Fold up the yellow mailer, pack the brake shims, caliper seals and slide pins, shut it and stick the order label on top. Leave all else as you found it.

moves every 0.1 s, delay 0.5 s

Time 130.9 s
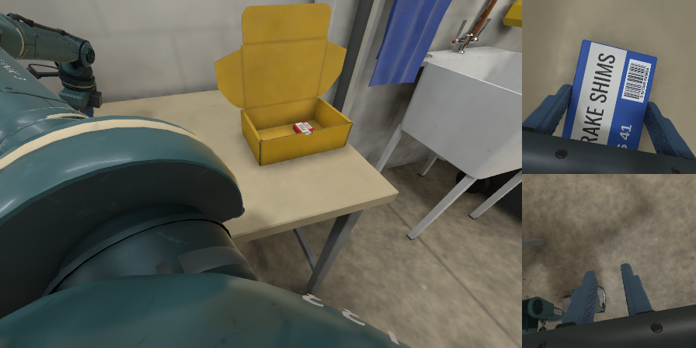C544 R625583219514598510560500420029e598530140 L367586383461591490476500597083e409516319 E554544

R500480500e500479500 L500480500e500479500
R500479500e500479500 L500479500e500478500
R500478500e500478500 L500478500e500478500
R500480500e500478500 L500479500e500478500
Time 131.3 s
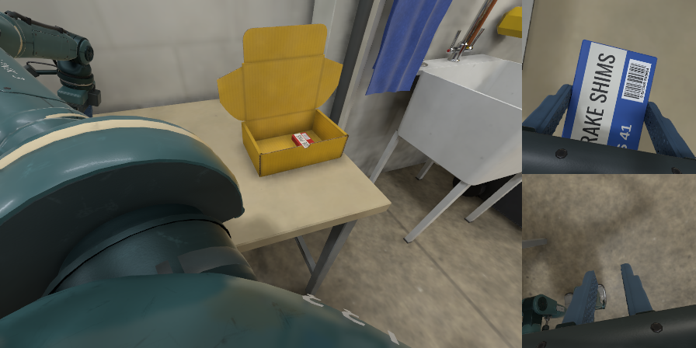C544 R625582219514598510560500420029e598530140 L367584383461591490476500597083e409515319 E554544

R500485500e500479500 L500484500e500480501
R500491500e500487500 L500491500e500488501
R500497500
hold
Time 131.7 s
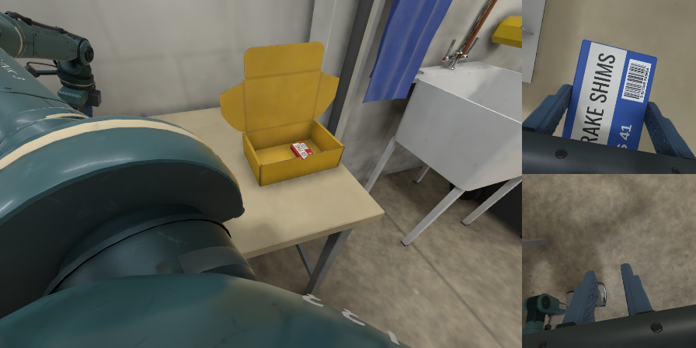C544 R625582219514598510560500420029e598531140 L367585383461591490476500597083e409515319 E554544

hold
hold
hold
L519497490499511498500
